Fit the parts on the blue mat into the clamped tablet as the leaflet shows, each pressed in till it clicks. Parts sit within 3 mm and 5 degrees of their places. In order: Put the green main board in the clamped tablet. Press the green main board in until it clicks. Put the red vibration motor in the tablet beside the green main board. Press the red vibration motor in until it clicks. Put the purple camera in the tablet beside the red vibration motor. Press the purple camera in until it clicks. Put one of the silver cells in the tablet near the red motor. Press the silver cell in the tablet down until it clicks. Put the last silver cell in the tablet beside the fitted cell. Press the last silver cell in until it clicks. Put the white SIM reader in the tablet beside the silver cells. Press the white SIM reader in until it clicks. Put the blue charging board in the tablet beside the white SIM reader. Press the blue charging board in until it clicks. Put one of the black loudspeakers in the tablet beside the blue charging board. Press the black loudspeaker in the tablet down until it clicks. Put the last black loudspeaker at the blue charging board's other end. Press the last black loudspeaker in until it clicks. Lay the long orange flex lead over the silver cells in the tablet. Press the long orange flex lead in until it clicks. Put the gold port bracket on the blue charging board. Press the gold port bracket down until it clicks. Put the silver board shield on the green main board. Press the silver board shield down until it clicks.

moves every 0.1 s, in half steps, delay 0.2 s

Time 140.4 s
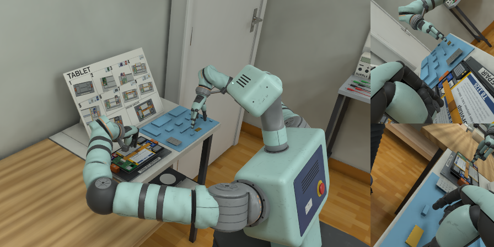C531 R532694582514598489437500422045t513500605i513579605m505537562e606669586 L471689525517595528452532419000t518463567i515461604m505463562e465658423

Rt500513500i500488500
Rt500513500i500488500
Rt500510500i500489500
Rt500507500i500495500
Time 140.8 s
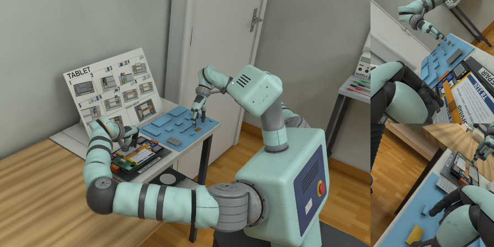C531 R532694582514598489437500422026t513513605i513566605m505537562e606669586 L471689525517595528452532419000t518463567i515461604m505463562e465658423

Rt500502500i500496500
Ri500497500
Rt500505499i500492499m500500498
Rt500502500i500498500m499500500
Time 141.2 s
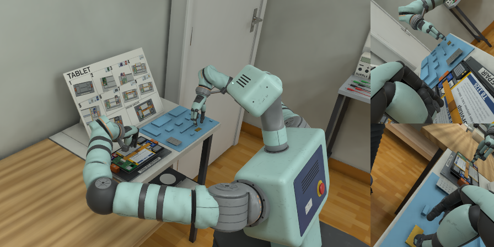C531 R532694582514598489437500422014t513521605i513558605m505537562e606669586 L471689525517595528452532419000t518463567i515461604m505463562e465658423

R503498499t500501500i500501500m500500501
Rt500498500m500500501
Rt500499500
R501498498
R501500498
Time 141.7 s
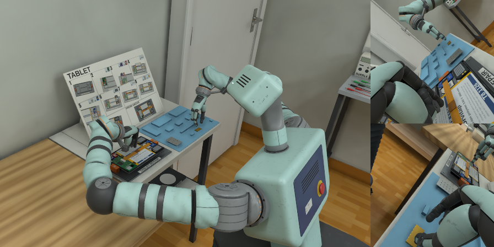C531 R532694582514598489437500422012t513522604i513556605m505537563e606669586 L471689525517595528452532419000t518463567i515461604m505463562e465658423

hold
hold
R503498497
hold
R501498498
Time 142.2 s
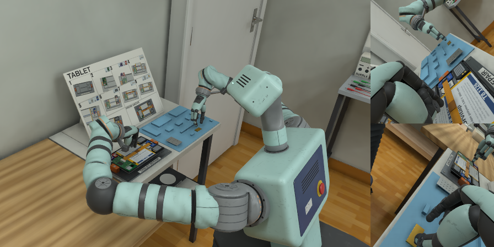C531 R532694582514598489437500422012t513522604i513556605m505537563e606669586 L471689525517595528452532419000t518463567i515461604m505463562e465658423

R501500498
hold
hold
hold
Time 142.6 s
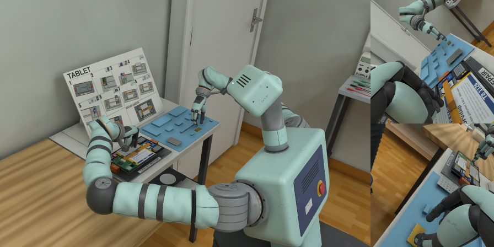C531 R532695582514598489437500422012t513522604i513556605m505537563e606670586 L471689525517595528452532419000t518463567i515461604m505463562e465658423

R501498498
hold
R503498499
R503498499
hold
R501504496
R501516496
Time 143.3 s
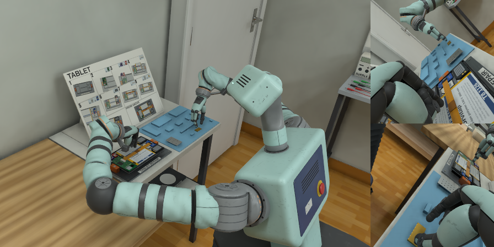C531 R532695582514598489437500422012t513522604i513556605m505537563e606670586 L471689525517595528452532419000t518463567i515461604m505463562e465658423

R501520498
R501516498
R501508498
hold
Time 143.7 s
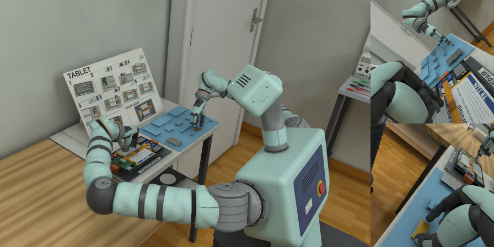C531 R532699582514598489437500422012t513522604i513556605m505537563e606672586 L471689525517595528452532419000t518463567i515461604m505463562e465658423

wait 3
Rt500503500i500498500
Rt500505500i500496500
Ri500496500
Rt500505500i500495500
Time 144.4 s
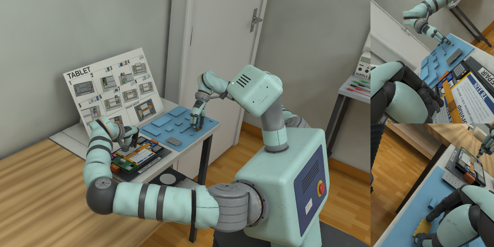C531 R532700582514598489437500422011t513522605i513556605m505537563e606673585 L471689525517595528452532419000t518463567i515461604m505463562e465658423

Rt499501500i500495500
Ri500494500
Rt500505499i501496499
R503502499t500509497i501493497m500500498
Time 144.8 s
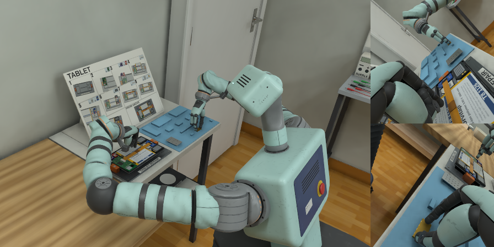C531 R532700582514598489437500422008t513524605i513553606m505537563e606672585 L471689524517595528452532419000t518463567i515461604m505463562e465658423

Rt501511497i502492497m500500497
Ri501491497
Rm500500497
hold
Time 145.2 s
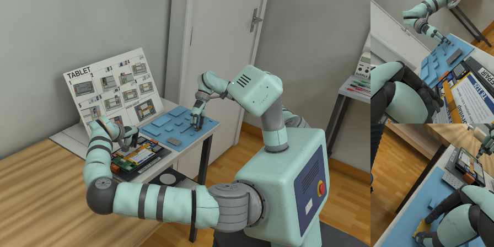C531 R532700582514598489437500422008t513524605i513553606m505537560e606673585 L471689524517595528452532419000t518463567i515461604m505463562e465658423

hold
R503488499m500500497 L490488480
R499474496500502500500 L476480458
R489464488500510500500 L471476446
R480464479500522500500m500500498 L470476444
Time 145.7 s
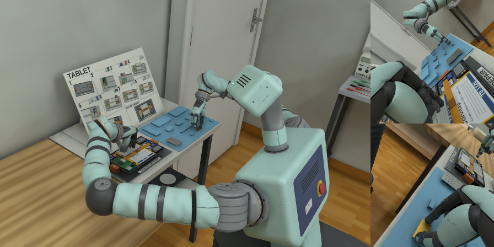C531 R532698582514598489437500422008t513524605i513553606m505537557e606672585 L469688522517595528452532419000t518463567i515461604m505463562e464658422

R471470472499530502500t500508498i501494498m500500498 L475480454
R466478470499534502500t501506499i501495499m500500499 L481484469
R464484469500536500500m500500501 L491490482
R462488467500536500500t501507498i501494498
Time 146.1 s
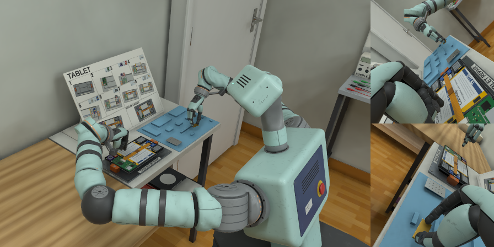C531 R527692577512598487424500435008t513524605i513553606m505537554e606670586 L463684511516595528452532419000t518463567i515461604m505463562e464655413

R462488467499536502500t500508498i501493498
R464490467499534502500i501492498
R464492467500534500500t500509498m500500499e478508497
R462492467502536501500t501510497i501490497
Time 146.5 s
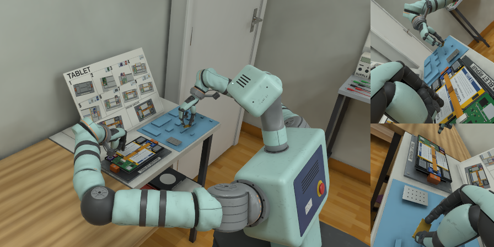C531 R518690570508598484409500458008t513524605i513553606m505537556e604669586 L462683510517595528452532419000t518463567i515461604m505463562e464655411

R462492467501536503500t501507498i501493498
R462494467499536502500i501494498
R462494467500536500500i501493498m500500501
R463496465500534500500i501494498
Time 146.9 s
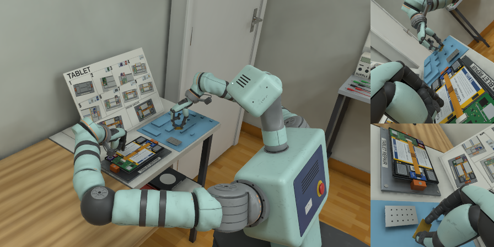C531 R509689563503598483401500484008t512525605i513553606m506537555e600669586 L462683510517595528452532419000t518463567i515461604m505463562e464655411

R463498465499534502500i501493498
R464498467499536502500t501508498i501492498
R464498467500536500500t501509498i501491498m500500499
R463498465500536500500t501510498i501490497
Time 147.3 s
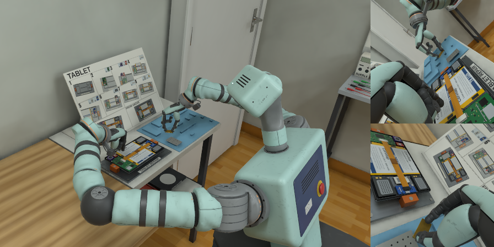C531 R499689555498598482401500514008t513525605i513553606m506537555e590667584 L462683510517595528452532419000t518463567i515461604m505463562e464655411

R463500465500536500500m500501498
R462502467499536502500t501509498i501491497
R464504467501534503500t501510497i501491497
R469508471502532501500
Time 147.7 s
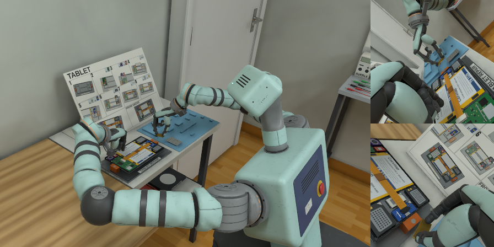C531 R491689548494598483407501537008t512524605i513553606m506538554e581666582 L462683510517595528452532419000t518463567i515461604m505463562e464655411

R478510478500524500500t501509497
R486510485499516502500t501508498i501492498
R494506492i501493498
R501500498500502500500t501506499i501495499m500499501
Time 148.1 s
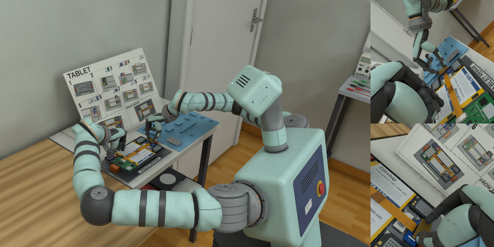C531 R485692543490598485417500556008t513524605i513553606m506538553e571665577 L462683510517595528452532419000t518463567i515461604m505463562e464655411

Rm500499502
Rm500499503
hold
hold
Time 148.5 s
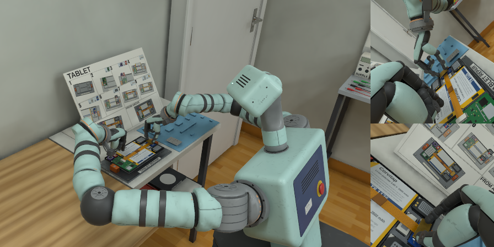C531 R484693542490598486418500558007t513525605i513553606m506537555e569665576 L462683510517595528452532419000t518463567i515461604m505463562e464655411

R504498501 L502498501
hold
hold
R502496501
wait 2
R504500499496502505500
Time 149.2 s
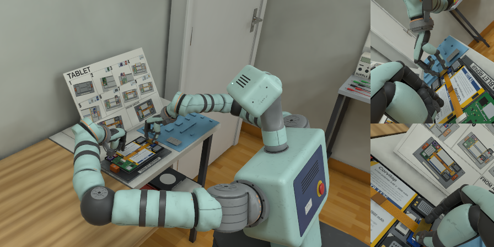C531 R484693543490598486418500558007t513525605i513553606m506537556e570665576 L462683510517595528452532419000t518463567i515461604m505463562e464655411

R506502502493502508500
R506504502493500508500 L504496501
R504502499494500506500
R503500499
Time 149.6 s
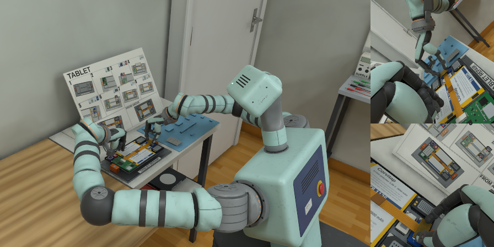C531 R485693543486597483419499558007t513525605i513553606m506537556e571667577 L462683510517595528452532419000t518463567i515461604m505463562e464655411

hold
hold
R503496499501504503500
R503496499502510507500
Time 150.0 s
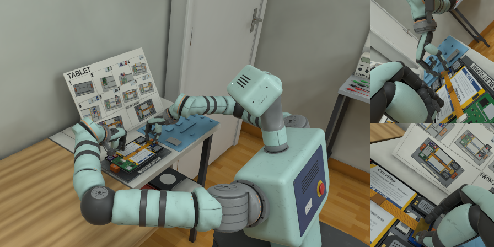C531 R485694543484597481419498559007t513525605i513553606m506537556e573668577 L462683510517595528452532419000t518463567i515461604m505463562e464655412

R503496497502510507500
R503498497503508505500
R503500499
R503500499
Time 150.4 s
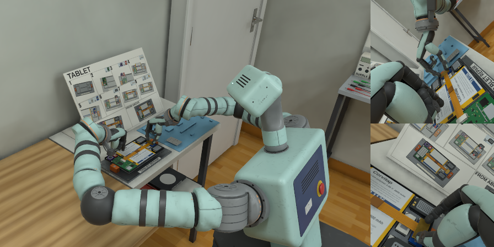C531 R485694543479596483423495563007t513525605i513553606m506537556e573669577 L462683510517595528452532419000t518463567i515461604m505463562e464655412

hold
Rt501507498i501493498
Ri501492498
Rt501508498m500500499
Ri501491497
Rt500505498i500495498m500500501
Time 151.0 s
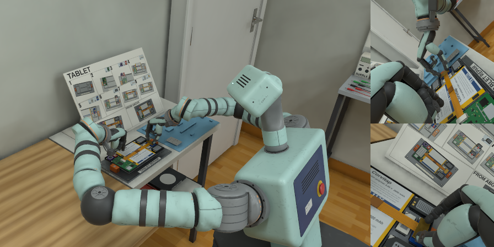C531 R485694543478596484424494564007t513525605i513553606m506537556e573669577 L462683510517595528452532419000t518463567i515461604m505463562e464655412

R503498499t500499499i500502499m500499503
R503496499t500494500i500506500m500500506
R502492501t500493500i500507500
R506484502
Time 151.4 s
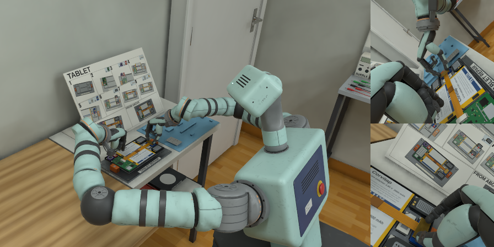C531 R485694543479596484423494564008t513525604i513554605m506536558e573669577 L462683510517595528452532419000t518463567i515461604m505463562e464655412

R511480504t500498500i500502500
R520478509
R525478512
R517486507
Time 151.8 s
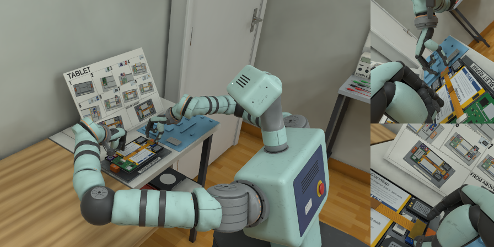C531 R486691544478596484423494564017t513518604i513560605m506537562e573667578 L462683510517595528452532419000t518463567i515461604m505463562e464655412

hold
R503498499
hold
R504494499t500497500i500502500
R511478506t500492500i500508500
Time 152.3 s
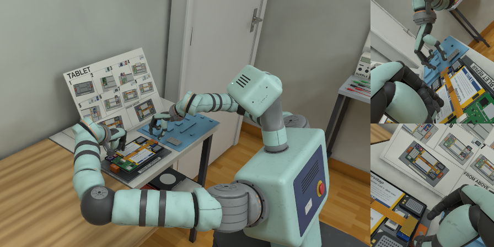C531 R489689545479596484423494564017t513519604i513560605m506537562e576666579 L462683510517595528452532419000t518463567i515461604m505463562e464655412

R519464512498498499500t500491500i500509500 L505498504
R539462527496496499500 L521498526
R560468542494494500500 L540500553
R572480551494494500500 L554504574
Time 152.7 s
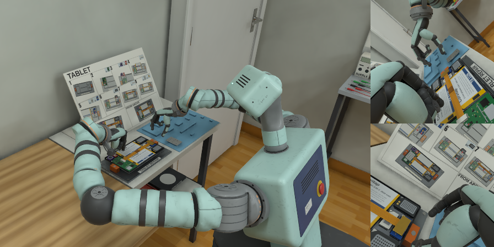C531 R492685547479596482423495563028t513512604i513568605m506537562e578663581 L463684511517595528452532419000t518463567i515461604m505463562e464655412

R573494553494494498500 L559506584
R563508546495494496500e579506511 L558510586
R548516532494496498500 L558516582
R531522521496498499500 L548522566
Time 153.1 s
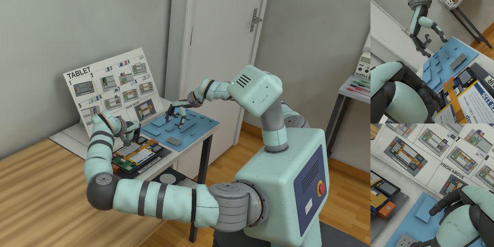C531 R507682558480595477420498560030t513510604i513569605m506537562e597660586 L474685528517595527452532419000t518463567i515461604m505463562e465656425

R516522509499498497500 L534528545
R506512502 L518526523
L505522504
L501518496
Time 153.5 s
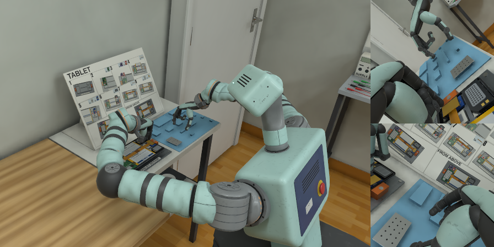C531 R513687563482595474419500558030t513510604i513569605m506537562e607662587 L483691542517595527452532419000t518463567i515461604m505463562e468658438

L501516496
L501514498
L501518498
R500500500 L501524498i500498501
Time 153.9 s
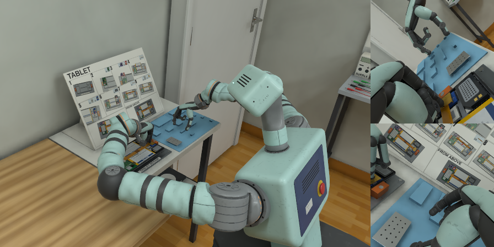C531 R513687562482595475419500558030t513510604i513569605m506537562e608662587 L483695542517595528452533419000t518463567i515461604m505463562e468661439

L501526498
hold
L502524501
L501508503
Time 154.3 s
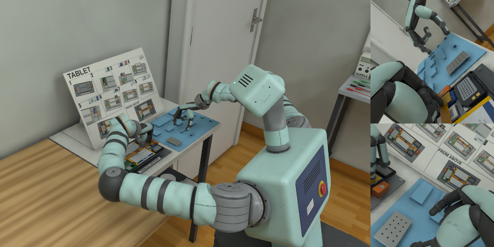C531 R513687562482595475419500558030t513510604i513569605m506537562e608662587 L483695541517594529452533419000t518463567i514459605m505463562e468662439

L502490501i500501500
L497470495
L495456488
L498466487
